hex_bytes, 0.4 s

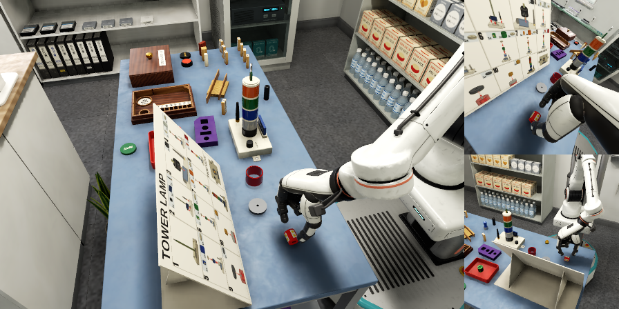R 135 644 393, -7 98 -17, -50 12 86, 24, tips 22 35 177, 21 99 178, 9 62 105, -14 57 93, -31 55 85. Base. Camera 710, -1 71 70, 100 2 0

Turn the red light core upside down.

8008037969367E44B2D2E800800800800800800800800800800800800800800800800800800
